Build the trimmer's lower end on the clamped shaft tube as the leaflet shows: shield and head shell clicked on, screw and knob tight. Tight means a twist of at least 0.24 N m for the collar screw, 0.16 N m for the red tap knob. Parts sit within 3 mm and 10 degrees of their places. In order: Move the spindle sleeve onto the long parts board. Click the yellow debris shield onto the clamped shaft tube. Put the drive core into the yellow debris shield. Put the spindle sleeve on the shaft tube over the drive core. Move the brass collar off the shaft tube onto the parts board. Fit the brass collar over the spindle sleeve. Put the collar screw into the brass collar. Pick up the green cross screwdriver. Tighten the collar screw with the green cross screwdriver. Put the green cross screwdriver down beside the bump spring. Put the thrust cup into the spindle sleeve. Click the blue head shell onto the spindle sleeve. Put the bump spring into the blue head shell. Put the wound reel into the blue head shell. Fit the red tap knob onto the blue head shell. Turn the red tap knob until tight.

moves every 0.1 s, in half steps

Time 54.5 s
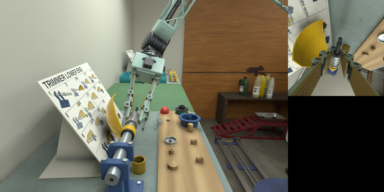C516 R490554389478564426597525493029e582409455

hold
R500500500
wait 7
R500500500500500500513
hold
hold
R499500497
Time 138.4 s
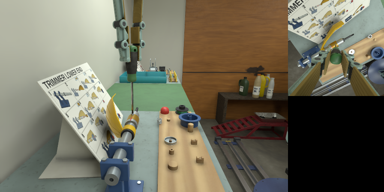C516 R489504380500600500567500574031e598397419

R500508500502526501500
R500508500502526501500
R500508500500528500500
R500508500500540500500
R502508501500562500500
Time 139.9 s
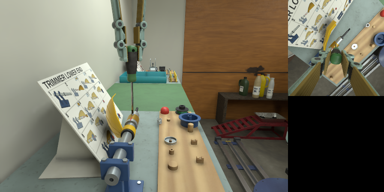C516 R489504380500600500588500547031e598397419

R498506499500526500500
R498506499500526500500
R500506500500526500500
R501506498500526500500
R501506498500524500500
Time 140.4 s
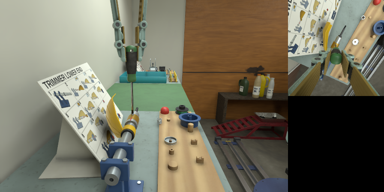C516 R489504380500600500597500524031e598397419

R498506499500524500500
R500506500500526500500
R500506500500526500500
R500506500500524500500
R500506500500524500500
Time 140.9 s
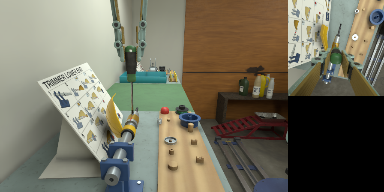C516 R489504380500600500600500503031e598397419

R498506499500524500500
R500506500500516500500
hold
hold
R498506499500534500500
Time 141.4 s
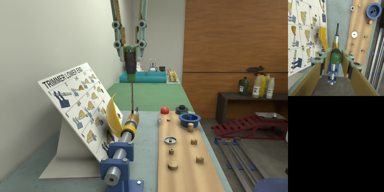C516 R489504380500600500599500489031e598397419

R498508499500566500500
R498508499500576500500
R498508499500578500500
R498508499500580500500
R500508500500574500500
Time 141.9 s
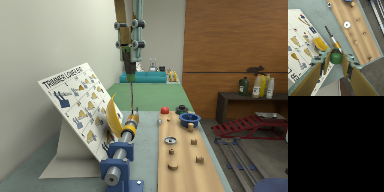C516 R488504380501600500569499427031e597398418

R500508500500544500500
R498508499500516500500
hold
hold
R500498500
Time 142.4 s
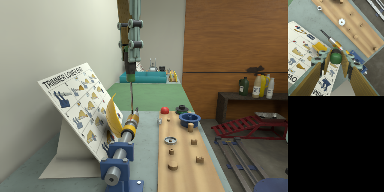C516 R489504380501600500553499415031e597398418

R500488500500494500500
R500486500499466502500
R500492500499436502500
R500500500500422500500
R500502500500420500500
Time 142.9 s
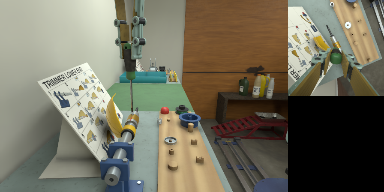C516 R489502380500600500583500444031e598397419

R500500500500422500500
R500498500500422500500
R500500500500422500500
R499500502500422500500
R499498502500420500500
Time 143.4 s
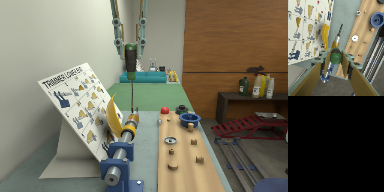C516 R489502380500600500599500517031e598397419

R500498500500420500500
R502500501500422500500
R502500501500422500500
R500500500500420500500
R500500500500420500500
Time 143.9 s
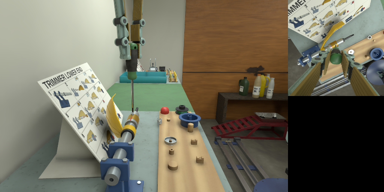C516 R489502380500600500565500576031e598397419

R500500500500422500500
R499498502500422500500
R499500502500420500500
R500500500500420500500
R500500500500422500500
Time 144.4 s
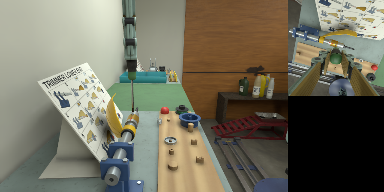C516 R489502381500600500485500599031e598397419

R500498500500422500500
R498500499500420500500
R498500499500420500500
R500500500500422500500
R500498500499422502500
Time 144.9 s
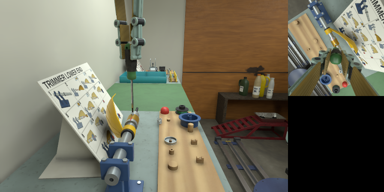C516 R488502380500600500421500561031e598397419

R500498500499420502500
R500500500500420500500
R500502500500422500500
R500500500500422500500
R500498500500420500500
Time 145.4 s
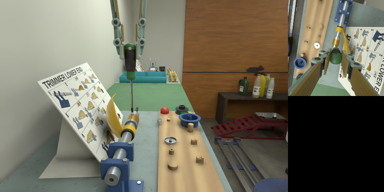C516 R488502380500600500401500488031e598396419

R498500499500420500500
R498500499500432500500
R500498500500462500500
hold
R500500500
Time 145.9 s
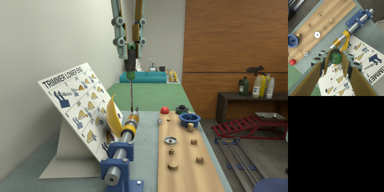C516 R488502380500600500417500444031e598397419

R500500500500500500500
hold
R500500500
R503504499500502500500
R504508497500504500500
R504510497500506500500
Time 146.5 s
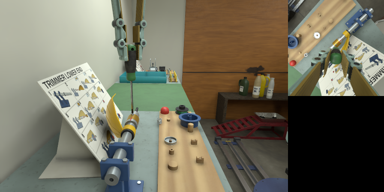C516 R489503380500600500416500445031e598397419

R503512499500516500500
R502508501500544500500
R500508500499568497500
R498508499499576497500
R498508499499578497500
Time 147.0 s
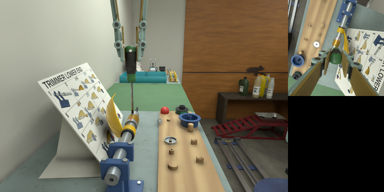C516 R489504380500600500400500495031e598397419

R500508500500578500500
R500508500500578500500
R500508500498578499500
R500508500498578499500
R498508499499580497500
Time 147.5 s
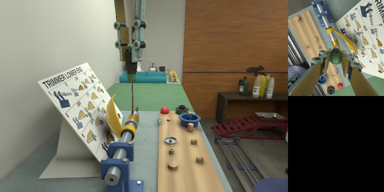C516 R489504380500600500419500558031e598397418

R498508499501580498500
R500508500500578500500
R502508501497578501500
R500508500498578499500
R498508499499578497500
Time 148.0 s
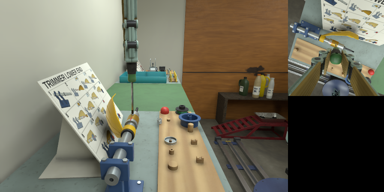C516 R488504380500600500489500599031e598397418

R498508499500578500500
R500506500500580500500
R499508502498582499500
R499508502498582499500
R499508502497582501500
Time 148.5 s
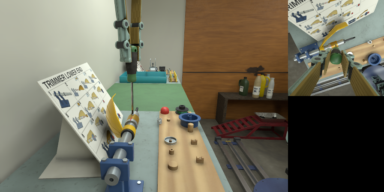C516 R488504380500600500560500580031e598398418

R498500499500496500500
hold
hold
hold
hold
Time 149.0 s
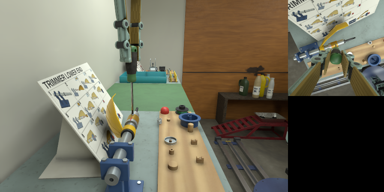C516 R488504380501600500553499585031e598398418

R500504500500504500500
R500506500500508500500
R500506500500514500500
R500506500500520500500
R500506500500524500500
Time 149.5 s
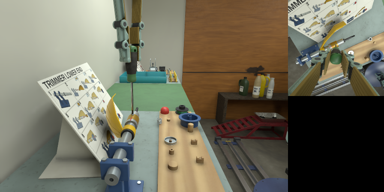C516 R488504380500600500563500578031e597398418

R500506500500526500500
R500506500500526500500
R500500500500498500500
hold
hold
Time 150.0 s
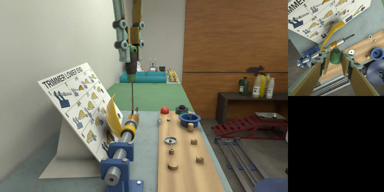C516 R488504380501600500566500576031e597398418

hold
hold
R500498500500496500500
R500496500500490500500
R500494500500492500500
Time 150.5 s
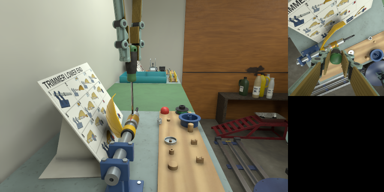C516 R488503380501600500562500578031e598398418

R500494500
R500490500
R500484500
R500472500500498500500
R501466503
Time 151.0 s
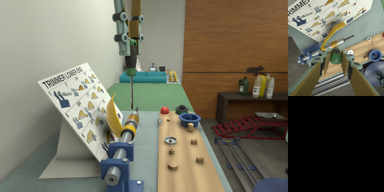C516 R488498380500600500561500579031e598397419

R504468518498504499500
R505480540493510496500
R509510569486520492500
R513542592480528491500
R513560599472534489500
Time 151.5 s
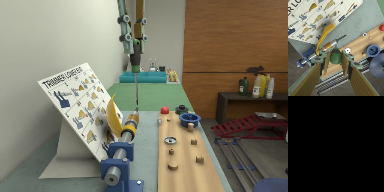C516 R490500394504600491572504570031e599392430

R513564599470540488500
R513568599469544485500
R514568597468546484500
R514568597469546485500
R512568596469546485500
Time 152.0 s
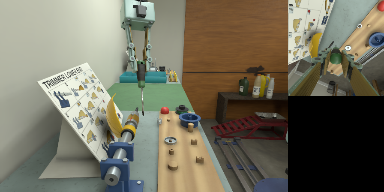C516 R494520423505590456596508528031e596391457

R513570595471544486500
R513574592473540487500
R513576583476532489500
R510580572483526490510
R505572544491518492500
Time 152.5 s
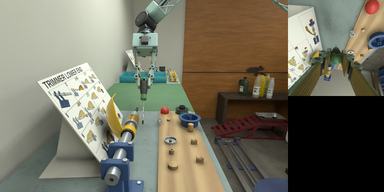C516 R497539444497578437600501496031e591400482

R503556520497508496500
R503530504
R502510501
R500500500502500501490
hold
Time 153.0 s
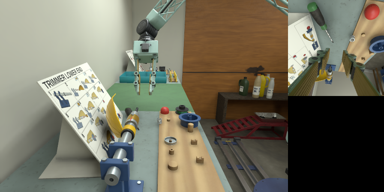C516 R497547447496576435600499492040e588404485

R500500500
hold
hold
hold
hold
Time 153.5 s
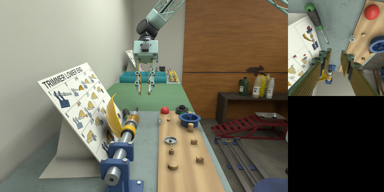C516 R497547447496576436600499492031e588404485

R501520519
R503542536
R502550542
R504546534499500502500
R504548530
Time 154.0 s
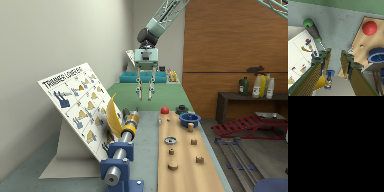C516 R498558456495576435600500493031e585410490

R503548527
R502546522
R500542516500500500500
R500540512
R501540510
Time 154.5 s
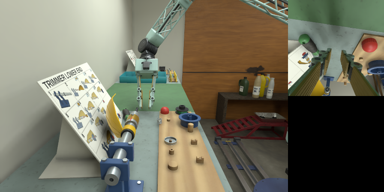C516 R498570460496576435600499493031e580419495

R501534507
R501530507
R500526504500502500500
R501520503
R500510500
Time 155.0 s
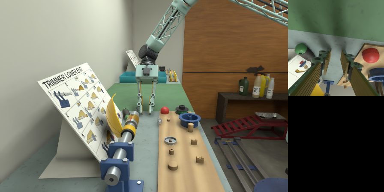C516 R498577462495575434600499492031e578424497

hold
hold
R500502500500500500517
hold
hold
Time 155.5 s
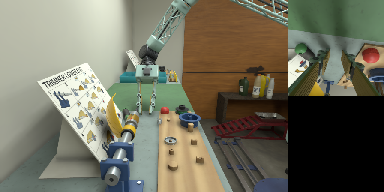C516 R498577462495575434600500492045e578424497

hold
R500502500
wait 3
R489484515503496499500
R474466529506490501500
R445456536515480502500
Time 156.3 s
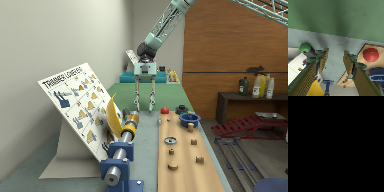C516 R496573465497577436600500496048e578424498

R421460531522470501500
R410468525524468502500
R412474522521470503500
R430490511517480503500
R452510500510490503500
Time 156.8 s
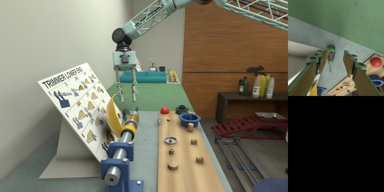C516 R474565472512587453598499522048e569440490

R476512493504496505500
R490506497
hold
hold
R501516494500500500500
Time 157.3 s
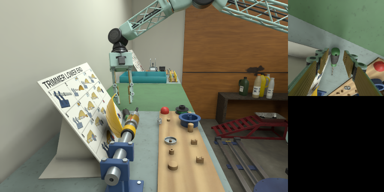C516 R471566471511588455597500524048e567443489

R502530485
R504538481
R505532482500500500497
R503524486
R501518489499500502496
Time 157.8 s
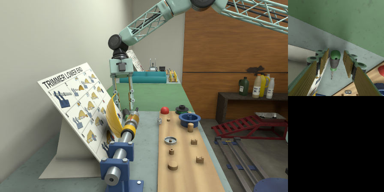C516 R472575467512588455597499524045e566446487

R501510494
R499506497
R499502497
R500500500500500500478
hold
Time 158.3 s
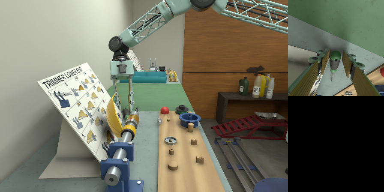C516 R472576466511588454597500524035e566446487

R500500500
hold
hold
R500500500500500500495
hold
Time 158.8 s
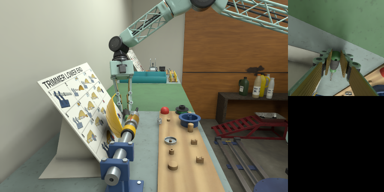C516 R472576466511588454597500524024e566446487

hold
R503498499500500500492
R507496499500502500500
R516492500500506500500
R527490501500510500500
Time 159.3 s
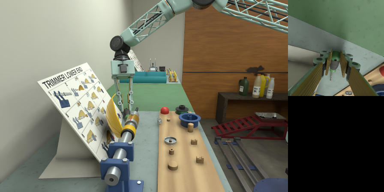C516 R474575466510588454598500522024e567443487

R545488502500514500504
R560490504501520498500
R570494505501524498500
R573498504499524497500
R565502502500520496500
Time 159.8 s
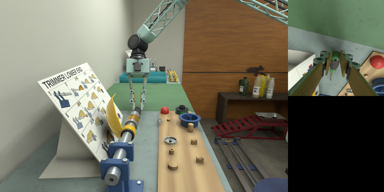C516 R490574467499588453600502501024e578421489

R552506502500514496500
R532508500500508496500
R516506500
R504506500499500497500
R500504500
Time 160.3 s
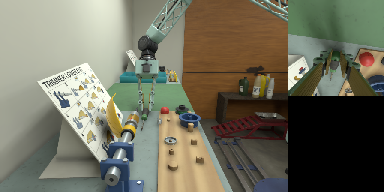C516 R499576467496588453600500493024e581415489

hold
hold
R500498500500500500523
hold
R500498500
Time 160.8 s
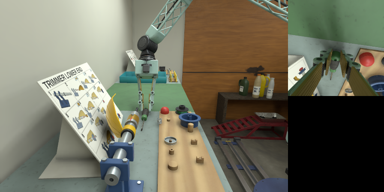C516 R499576467497588453600500493030e581415489

hold
hold
hold
hold
hold
R502474497502498501500
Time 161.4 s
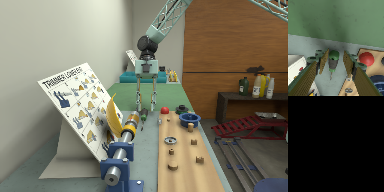C516 R499576467497588453600500493047e581415489

R507450483507496504500
R523444451520488509500
R537460418532478513503
R541474402540474515500
R542484404543472517507
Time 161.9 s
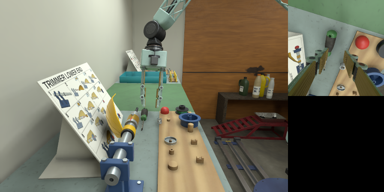C516 R505565452492595471599511508050e591397470

R537492418540474515500
R528494433534476512500
R523496442530478512503
R522498448526482510500
R520496456525484509500
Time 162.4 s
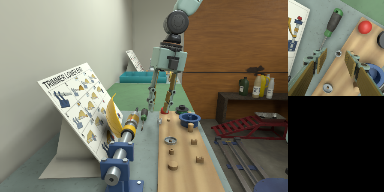C516 R514563434481598498593518533057e601387445

R514498462523486508503
R515498465520486509500
R515498465520486509503
R516498463521488507500
R514498462520488509500
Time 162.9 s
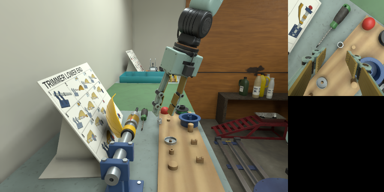C516 R518562423472595514585518549063e606385429

R516498463522486510500
R519498458524484511500
R521496450526482510500
R522496444529482514506
R527496431532480516500
